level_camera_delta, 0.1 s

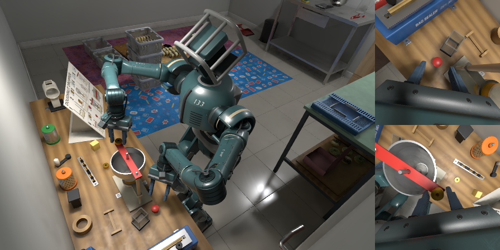R -231 753 686, -2 99 -14, -99 0 15, 42. L -50 914 534, -16 86 -48, -95 0 32, 56. Base. Camera 1790, 6 68 73, 100 -8 0

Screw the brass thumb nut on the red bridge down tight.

R500500499515491499500 L500500500
